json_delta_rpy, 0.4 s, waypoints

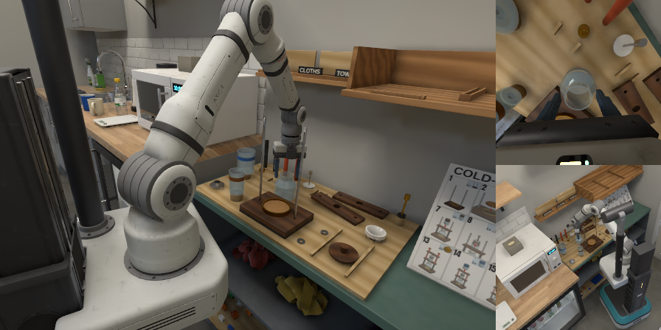R 544 237 107, -1 0 -100, 91 -41 -1, 67. Base. Camera -2 -472 520, 43 81 -40, 89 -46 4

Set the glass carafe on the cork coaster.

{"arm": {"position": {"x": 0.1, "y": -0.1, "z": -3.6}, "rotation": {"roll": 0.3, "pitch": -0.2, "yaw": 0.0}}}
